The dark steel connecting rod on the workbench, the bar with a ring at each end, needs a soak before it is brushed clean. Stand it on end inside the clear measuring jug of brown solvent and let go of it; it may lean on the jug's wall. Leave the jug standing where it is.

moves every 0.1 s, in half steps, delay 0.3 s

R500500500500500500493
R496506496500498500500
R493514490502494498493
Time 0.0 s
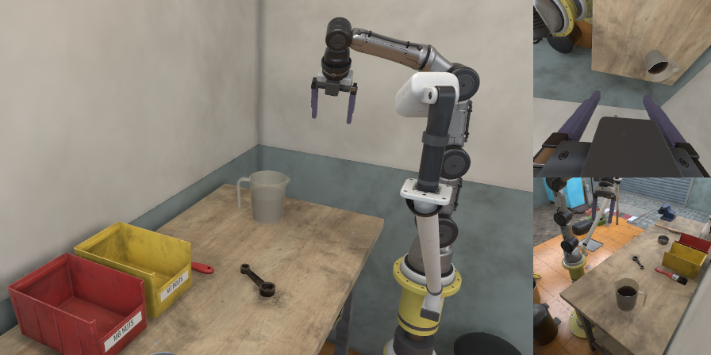C523 R544583535506589545404493527080e609551504

R483530477504490498500
R472550462506484496500
R467564450508478496500
R463572446508476496495
R461574444508474496500
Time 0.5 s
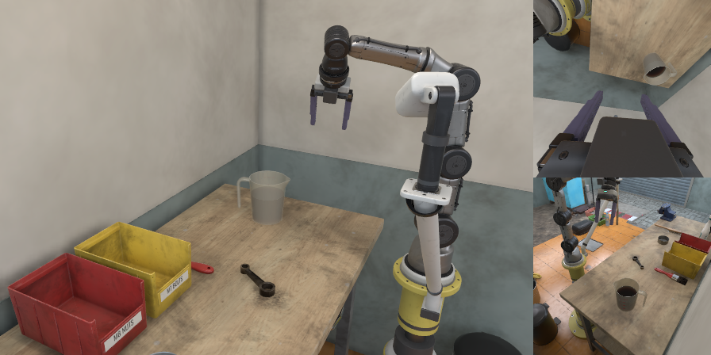C523 R541588531504588547403494521071e609551503

R461576442508474498500
R461574442508474498500
R461576442506474498500
R463576442504474498500
R463576442504474498500
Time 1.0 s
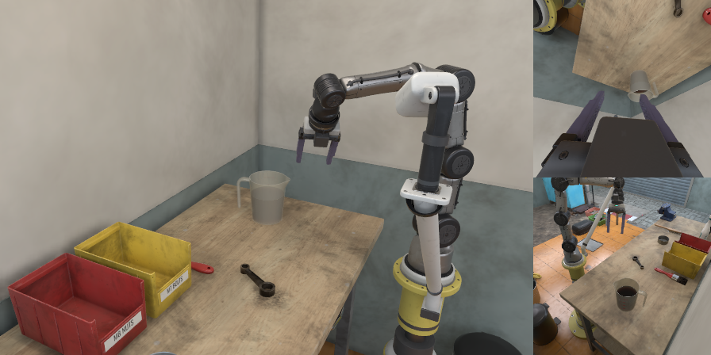C523 R532606518496584554400496500066e605552502

R463578442502474500500
R465580442502474500500
R465578442502474500500
R465580442500474498500
R465580442500474498500
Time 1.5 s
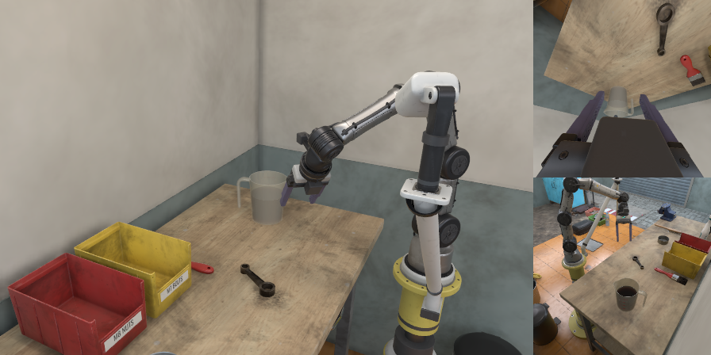C523 R521630500482581556404498472066e595555495

R467580444498474500500
R467582448498474500500
R469582450498474498500
R474570459496478498500
R480554469496482500500
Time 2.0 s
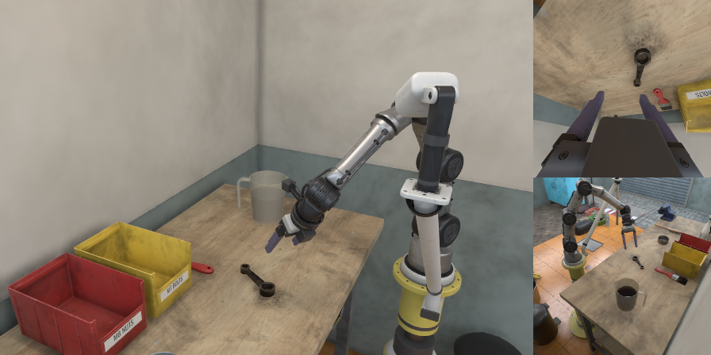C523 R511652484470581551414500449066e582561485

R487538481498488500500
R492522492500494500500
R496508496
R498502498
hold
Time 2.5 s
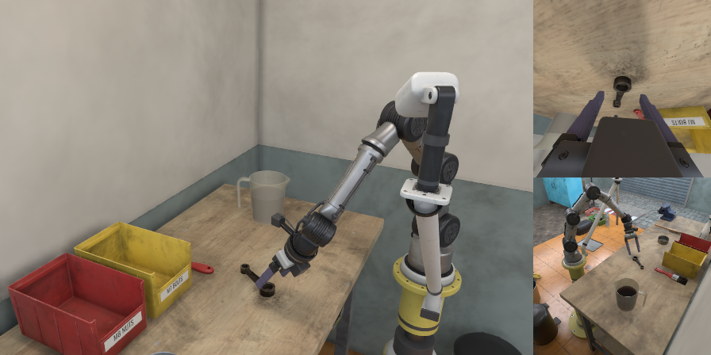C523 R505668475463582544423500436066e573567477

hold
R498510508
R495524514500498500500
R493532514
R491532512
R494524508
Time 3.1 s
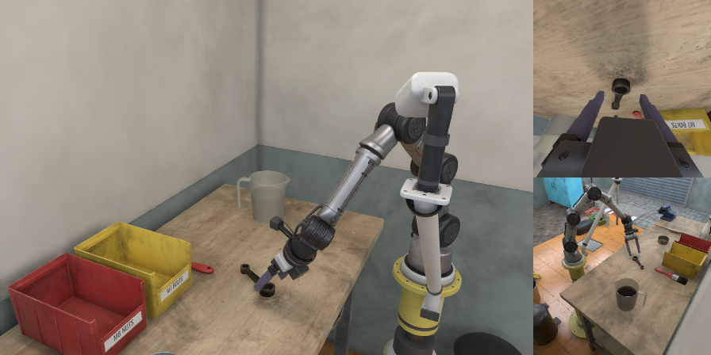C523 R504670476462582544424500435066e572568477

R496514504498500500460
R498508502498500500460
R500506502500500500460
R500502500502500500460
R500502500500500500490
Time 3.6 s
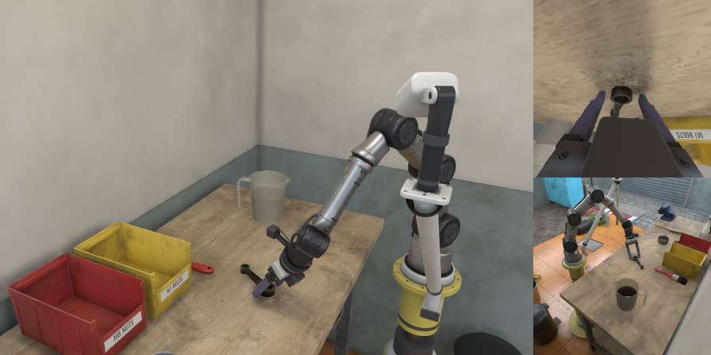C523 R503677478462582543424500435054e568572476

R500502500500500500490
R500502500500500500490
hold
hold
hold
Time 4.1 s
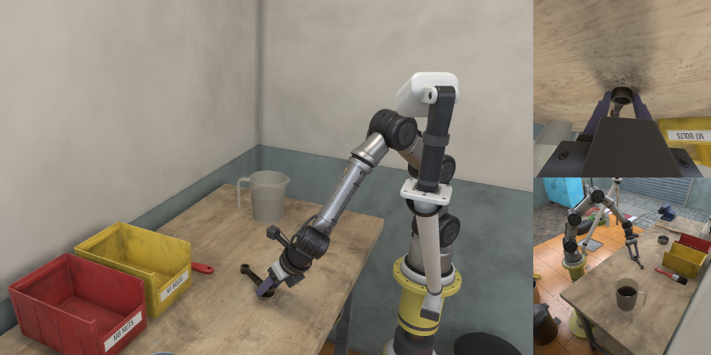C523 R503677478462582544424500435039e568572476

R500494508496504500500
R499486516488512501500
R496468530480522507500
R496452542473530511500
R497442552469538512500
R495436560467540514500
R495430562467540516500
R497426564471542514500
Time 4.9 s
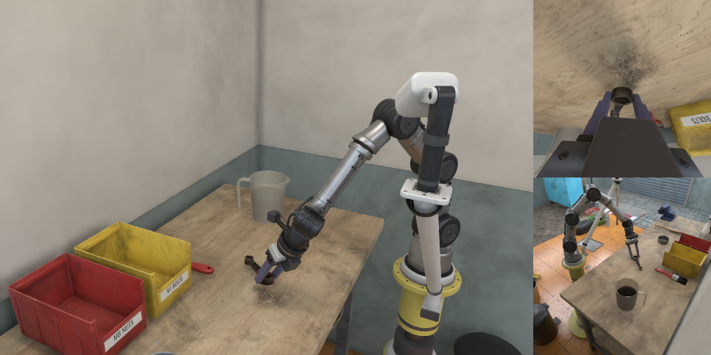C523 R502673483465585538417490445039e572567484

R497426564473542515500
R497426564475540515500
R497426564475538515500
R497426564477538515500
R498426566477538515500
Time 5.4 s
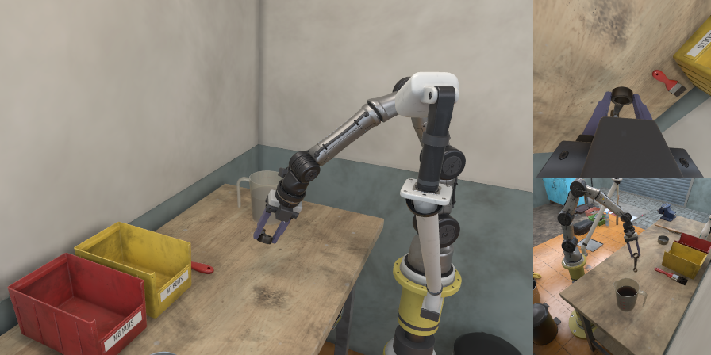C523 R501652502464591523407465492039e585558498

R498426566475538515500
R498430568475538515500
R498432572475538515500
R498436576473538515500
R498440578471538514500
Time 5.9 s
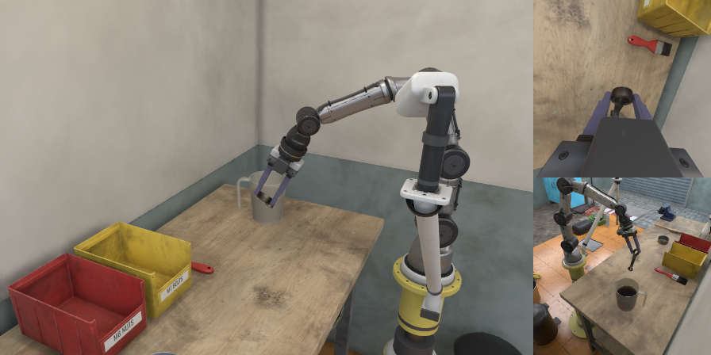C523 R501631520459590514417456536039e596554505

R498448582471538514500
R495460588471538514500
R495472592471536514500
R495480594471536516500
R493490594471534514500
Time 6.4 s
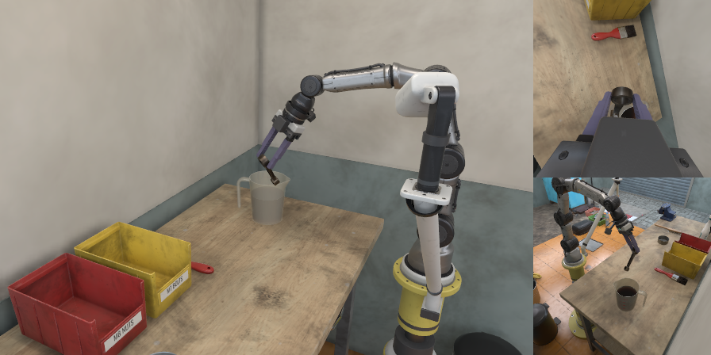C523 R500614541450586507444462573039e598553509

R493498590473530515500
R494502572479524513500
R497504554485518509500
R498502534490512505500
R499500518494506502500
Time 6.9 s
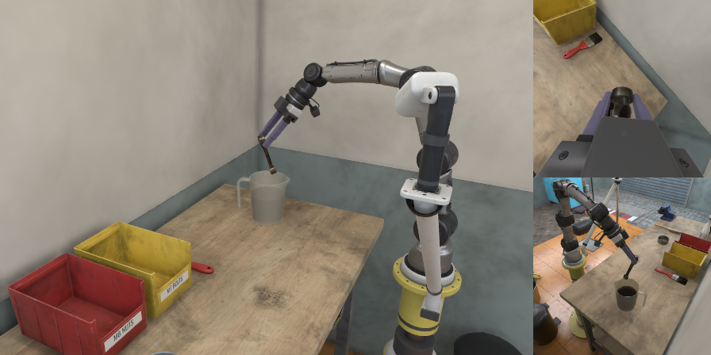C523 R498610567439579501476481595039e592556520

hold
hold
hold
R496522500
R494548500500500502500
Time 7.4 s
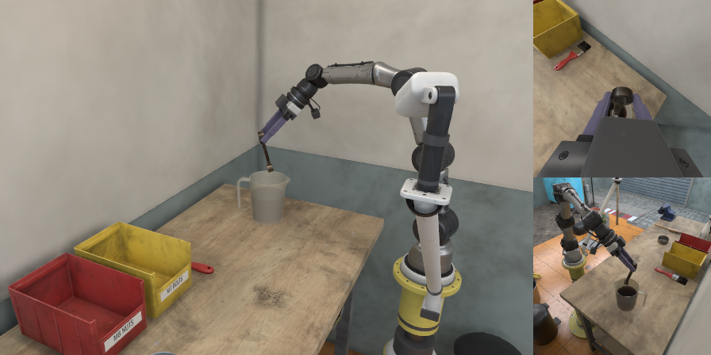C523 R498610575436577500486489598039e590557525

R492568500
R492580502
R494590502
R496590500
R498582500
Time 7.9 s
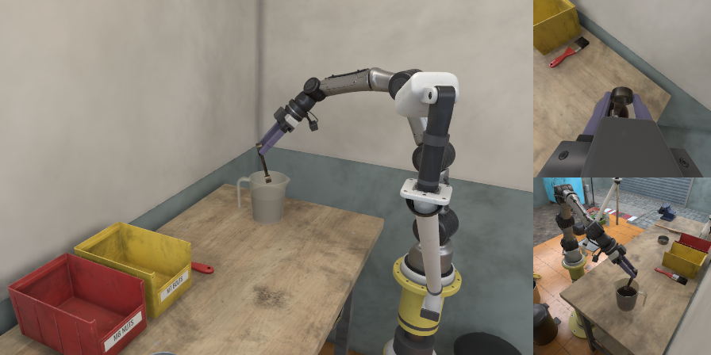C523 R496622575435576500486488598039e589558526

R500572500500500502500
R500558500
R500542500
R500528500
R500516500
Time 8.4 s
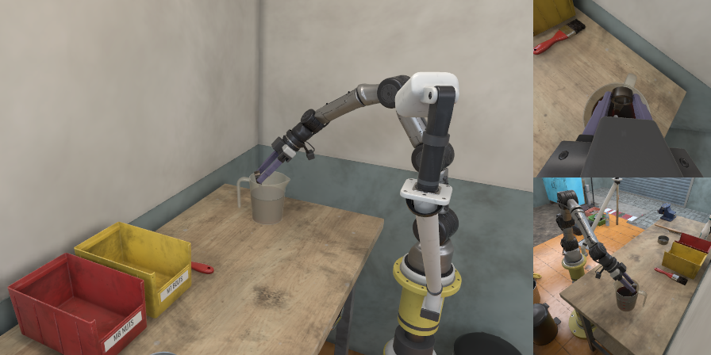C523 R495645576434575500486488598039e584563531

R502506500
hold
hold
hold
R500504498500500498510
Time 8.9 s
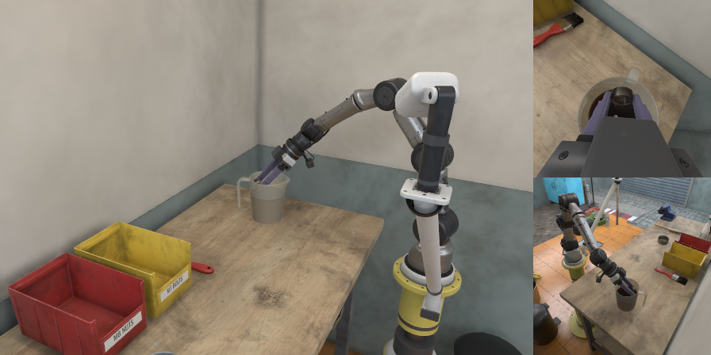C523 R495650576434575500486488598039e582565533

hold
hold
hold
R504490500
R510478501
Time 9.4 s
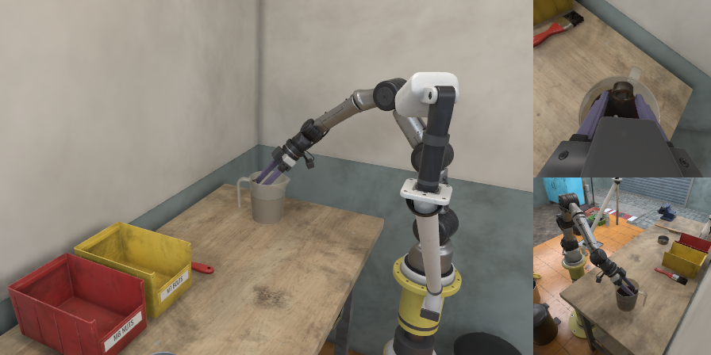C523 R495650575435576500486488598049e582565533

R518460501500500504500
R526440501500500508500
R532424500499500512531
R534420500499500514500
R532426500497500516500
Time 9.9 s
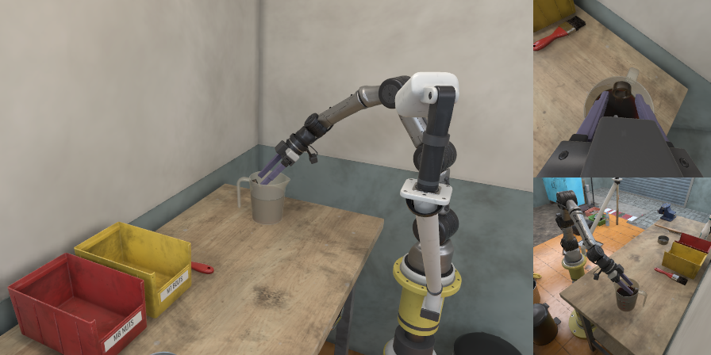C523 R498644576433574500487488598049e585563531

R526438499497498516500
R518454499499498512500
R510472501500500508500
R506486500
hold
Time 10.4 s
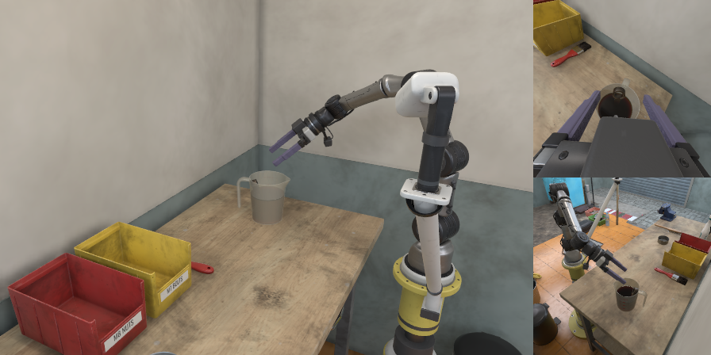C523 R507624575423564499488488598080e596558523

R500500500
hold
hold
hold
hold
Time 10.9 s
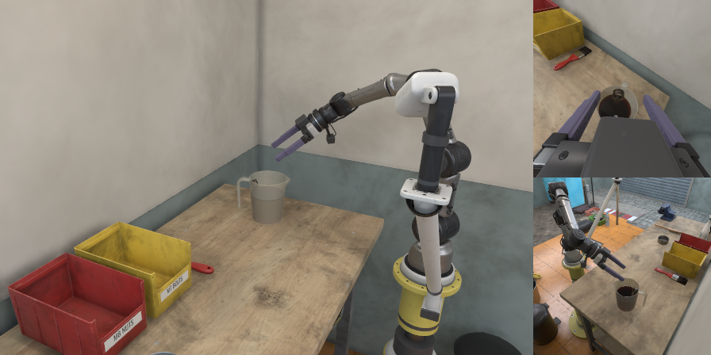C523 R508621575422562499488488599080e598557522

hold
hold
hold
hold
hold
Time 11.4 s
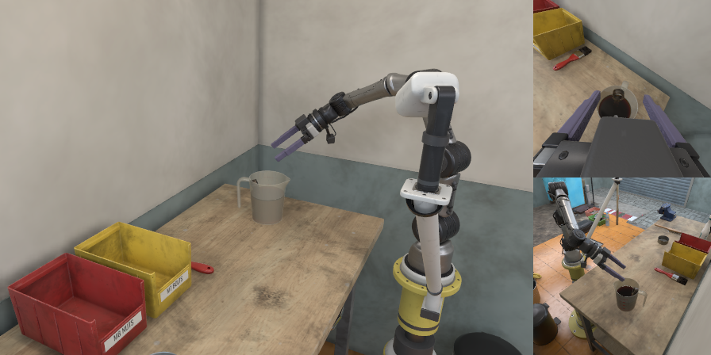C523 R508621575422562499488488599080e598557522

done
